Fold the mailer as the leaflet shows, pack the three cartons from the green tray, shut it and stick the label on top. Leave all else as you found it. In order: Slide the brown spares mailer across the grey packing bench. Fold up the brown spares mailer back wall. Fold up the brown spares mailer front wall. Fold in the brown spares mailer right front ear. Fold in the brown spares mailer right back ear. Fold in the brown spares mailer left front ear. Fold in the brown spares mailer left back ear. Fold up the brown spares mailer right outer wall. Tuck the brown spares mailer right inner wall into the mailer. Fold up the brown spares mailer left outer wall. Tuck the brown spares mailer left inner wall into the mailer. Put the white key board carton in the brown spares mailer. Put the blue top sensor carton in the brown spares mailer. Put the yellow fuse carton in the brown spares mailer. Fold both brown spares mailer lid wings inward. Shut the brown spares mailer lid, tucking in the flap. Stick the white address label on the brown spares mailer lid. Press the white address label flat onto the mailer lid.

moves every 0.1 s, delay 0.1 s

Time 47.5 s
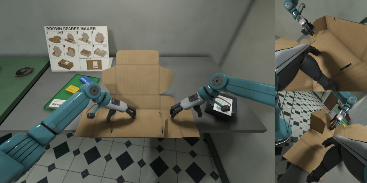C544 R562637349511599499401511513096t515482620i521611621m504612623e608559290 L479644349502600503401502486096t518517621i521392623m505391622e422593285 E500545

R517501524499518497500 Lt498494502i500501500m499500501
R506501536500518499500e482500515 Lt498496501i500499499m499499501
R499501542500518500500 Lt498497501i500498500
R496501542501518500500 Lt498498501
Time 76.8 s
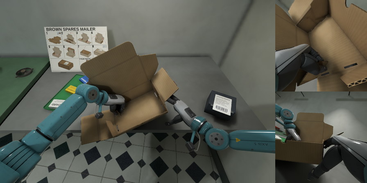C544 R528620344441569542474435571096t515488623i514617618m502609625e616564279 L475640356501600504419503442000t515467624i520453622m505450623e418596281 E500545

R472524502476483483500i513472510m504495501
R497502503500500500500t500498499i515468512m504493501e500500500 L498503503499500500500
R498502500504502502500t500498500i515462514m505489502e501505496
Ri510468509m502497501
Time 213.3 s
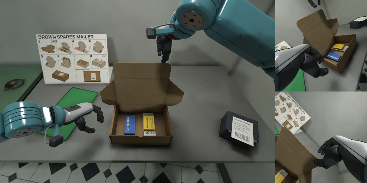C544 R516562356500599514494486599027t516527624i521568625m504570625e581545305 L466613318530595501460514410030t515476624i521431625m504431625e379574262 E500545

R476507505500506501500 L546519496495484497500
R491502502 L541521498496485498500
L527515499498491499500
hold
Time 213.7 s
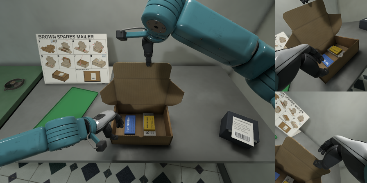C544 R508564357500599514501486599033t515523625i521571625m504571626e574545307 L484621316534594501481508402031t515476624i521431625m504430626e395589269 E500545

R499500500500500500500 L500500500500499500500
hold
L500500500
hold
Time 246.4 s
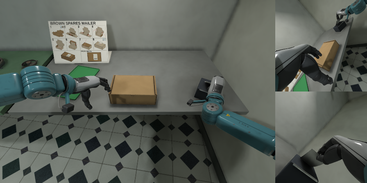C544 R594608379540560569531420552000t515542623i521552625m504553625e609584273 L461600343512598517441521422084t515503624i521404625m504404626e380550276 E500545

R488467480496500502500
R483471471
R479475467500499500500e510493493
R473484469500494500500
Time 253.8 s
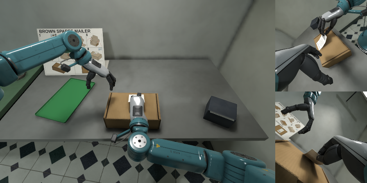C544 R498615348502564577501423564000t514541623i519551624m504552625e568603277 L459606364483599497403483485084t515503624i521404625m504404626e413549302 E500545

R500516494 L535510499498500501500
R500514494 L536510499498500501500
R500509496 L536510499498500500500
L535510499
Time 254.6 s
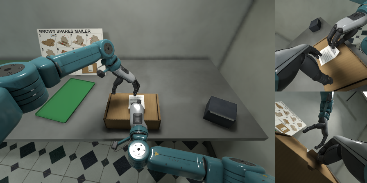C544 R498621346502564577501423564000t514541623i519551624m504552625e568604275 L486615363483598492403482486084t515503624i521404625m504404626e435553306 E500545

L500517493
L499516494
L500514496
L500512498
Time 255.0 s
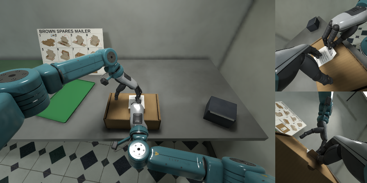C544 R498621346502564577501423564000t514541623i519551624m504552625e568604275 L487621361483598492403482486084t515503624i521404625m504405625e433556305 E500545

L498511498
L497510499499500502500
Lm501496501
hold
L497509498m500495502
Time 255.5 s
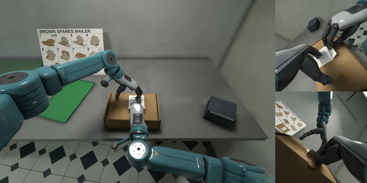C544 R498621346502564577501423564000t514541623i519551624m504552625e568604275 L487622361485599494402484486083t515503624i521404625m504406624e433557305 E500545

Lm500495502
Lm500494502
Rt501506498i500495498m500498499 Lm500493502
Rt500501500i500500501m500499500 Lm500493503
Rt500499500i500501500m500501500
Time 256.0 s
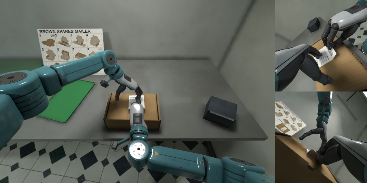C544 R498621346502564577501423564000t514541623i519552625m503553625e568604275 L487622361485599494402484486083t515503624i521404625m504406624e432557305 E500545

Rt500498500i500501500m500502500 Lm500492502
Rt500498500i500502499m500503500
Rt500497500i500503500m500503500 Lm500491501
Rt501490500i500510500m500510500
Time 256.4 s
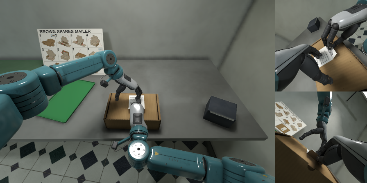C544 R498621346502564577501423564001t514538624i519553625m503555625e568604275 L487621361485599494402485486083t515503624i521404625m504406625e432557305 E500545

Rt501488500i501510501 Lm500490501
Rt501488500
Rt501492500i501504500m501503500 Lm500489501
Rt501494500i501502500
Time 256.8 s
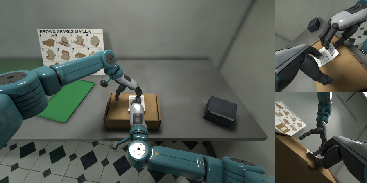C544 R498621347502564577501423564022t515527624i520563625m503564625e568604275 L487621361485599494402485486083t515503624i521404625m504406625e432557305 E500545

hold
Lm500488501
Rt501496501
Lm499488501
Rt501497502 Lm499488501
Rt501498502 Lm499487500
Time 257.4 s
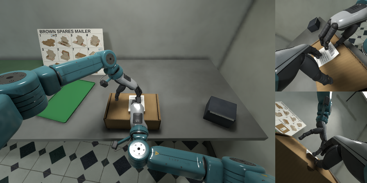C544 R498621347502564577501423564024t515525624i521565625m504565625e568604276 L487621361485599494402485486083t515503624i521404625m504405625e432557306 E500545

hold
R500500499
R500499498 Lm500487500
R499499496t501498500
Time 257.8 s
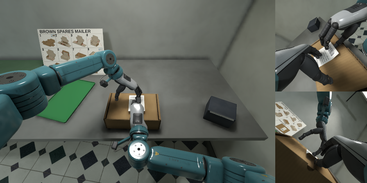C544 R498620346502564577501423564024t515526625i521565625m504565625e568605275 L487621361485599494402485486084t515503624i521404625m504405625e432557305 E500545

R500500495
R500501495t500502499 Lm499487500
R501500496t499503499
R500500496t499504499 Lm499486500
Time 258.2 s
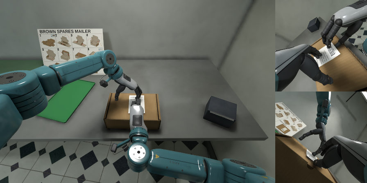C544 R498620343502564577501423564024t516526625i521565625m504565625e569605274 L487621361485599494402485486084t515503624i521404625m504404625e432557306 E500545

R500500496
R500501496e501500501
R501501495
R500500495 Lm500486500
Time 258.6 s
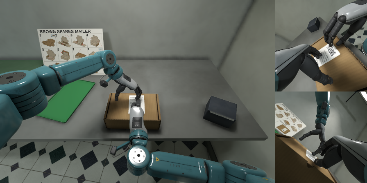C544 R498620341502564577501423564021t515528624i521565625m504565625e569605274 L487621361485599494402485486084t515503624i521404625m504404625e432557306 E500545

R500500495
R500500496
R500500496
R500500496
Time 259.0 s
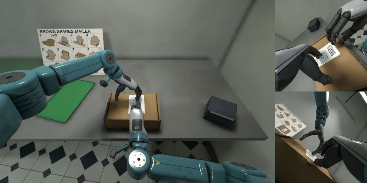C544 R498619339502564577501423564021t515529624i521565625m504565625e569606273 L487621361485599494402485486084t515503624i521404625m504404625e432557306 E500545

Lm499485500
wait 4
R501501502
hold
hold
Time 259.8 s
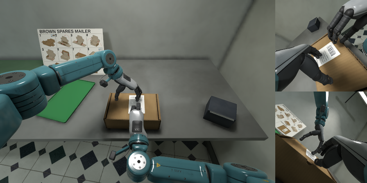C544 R498619338502564577501423564021t515529624i521565625m504565625e569606273 L487621361485599494402485486084t515503624i521404625m504404625e432557306 E500545

R500501502 L500501501500500500500
hold
hold
R500500500 Lm500498499
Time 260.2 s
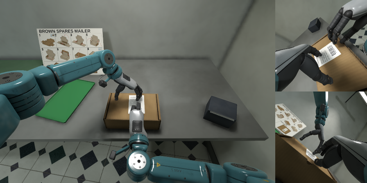C544 R498619337502564577501423564021t515529624i521565625m504565625e569606272 L487621361487599495402486485090t515503624i521404625m504393626e430557305 E500545

Lm500500499
L500502500m501503500
Lm501505500
Lm501507501
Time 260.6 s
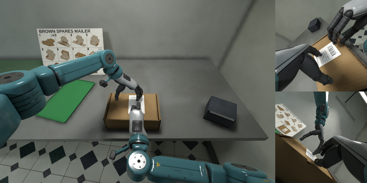C544 R497619338502564577501423564021t515529624i521565625m504565625e569606272 L487621361486599494402485485089t515503624i521404625m504393625e431557305 E500545

L500500500500500500500m500509501
Lm500509501
Lm500507500
Lm500503500
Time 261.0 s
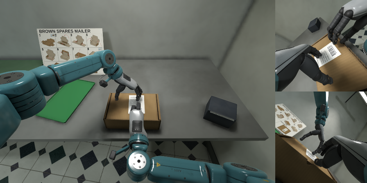C544 R497619338502564577501423564021t515529624i521565625m504565625e569606272 L487621361486599494402486485084t515503624i521404625m504404625e431557305 E500545

R500497498t500495500i500505500m500505500 Lt501502501i500498500m500498500
R500489491t500490500i500511500m500510500
R505481488499499500500t500485500i500515500m500515500
R519479494498496500500t500483500i500517500m500517500
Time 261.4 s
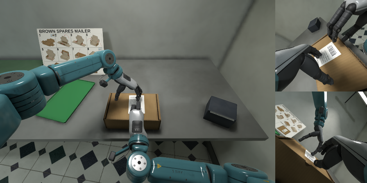C544 R498615335501565576501424565040t515520624i521575625m504575625e570606272 L487621361486599494402485485088t515505625i521402625m504402625e431557305 E500545

R534480502496494500500t500485500i500514500m500514500e544487504 L500500500499500501500
R543481506494492500500t500491500e555479504 L500498498498500504500
R547481508494491500500e560472501 L499496493498500504500
R548482509494491499500e561466496 L499496481
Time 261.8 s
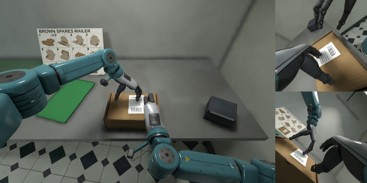C544 R514607336493570571493429570068t515506624i521588625m504588625e591598273 L486620359483598492403482486088t515505625i521402625m504402625e431556305 E500545

R547482509494491499500e559461492 L498500474
R546481509494490499500e556456488 L498508480
R541484507495492499500e547458486 L500510491
R525491504497495500500e527474490 L501501496
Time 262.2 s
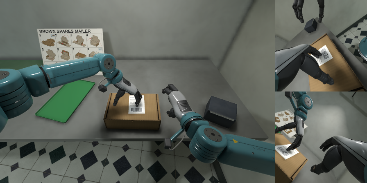C544 R532600340486576564483435574068t515505624i521589625m504588625e614581269 L486621352483598493403482485087t515505625i521402625m503403625e424556304 E500545

R509497502 L499495491
L498495480m501498500
L499500473
L500508481
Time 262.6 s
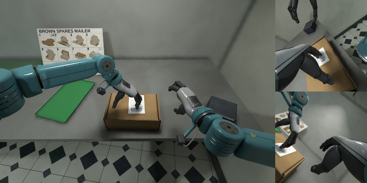C544 R535599340484576563482435574068t515505624i521589625m504588625e617579268 L486620345482598493403481486088t515505625i521402625m504401625e418554302 E500545

L500512492
L499509499
Lm500499501
L498507499m500498501
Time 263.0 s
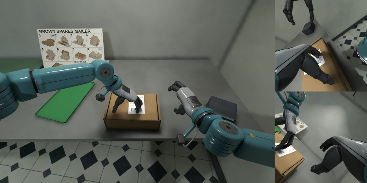C544 R535599340484576563482435574068t515505624i521589625m504588625e617579268 L486622343484598493403483485088t515505625i521402625m504403624e416556302 E500545

hold
hold
L498502499m500498502
L498495499m500497502
L492488501499500501500
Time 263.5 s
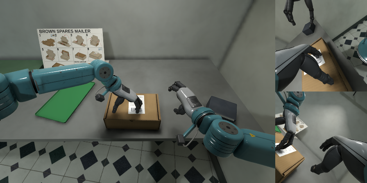C544 R535599340484576563482435574068t515505624i521589625m504588625e617579268 L486621343484598493403483485088t515505625i521402625m504401625e416555302 E500545

L483483503500498499500
L471482506501496497500m500501499e474489491
L462483507502495496500m500502499
L458483508502495495500
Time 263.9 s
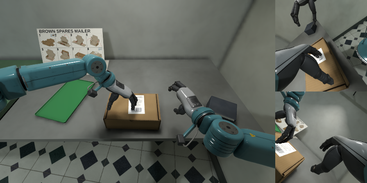C544 R535599340484576563482435574068t515505624i521589625m504588625e617579268 L479616344486599493403485483089t515505625i521402625m504400626e410552300 E500545

L458483507502495495500
L458483507503495495500
L458483507503495496500
L458483508503495496500e475493481
